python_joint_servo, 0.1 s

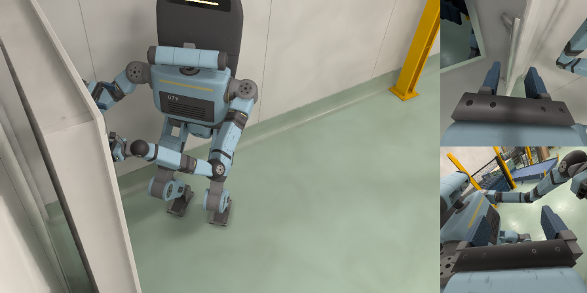R joints 39 42 7 128 -53 75 -1, 392 -275 1323, 1 100 -8, 96 -3 -27, 94. L joints 63 -6 -44 82 -106 56 -23, 618 -215 1220, 11 -96 -25, -99 -10 -3, 47. Torso joints 292. Camera 1817 611 2693, -67 -17 -72, -27 96 2
right.servo_j([0.674, 0.737, 0.129, 2.226, -0.925, 1.301, -0.024])
right.gripper.move(0.094)
left.servo_j([1.105, -0.098, -0.767, 1.431, -1.847, 0.977, -0.406])
left.gripper.move(0.047)
torso.move(0.292)

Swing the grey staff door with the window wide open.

right.servo_j([0.676, 0.737, 0.129, 2.226, -0.925, 1.300, -0.023])
left.servo_j([1.140, -0.186, -0.747, 1.262, -1.745, 1.014, -0.552])
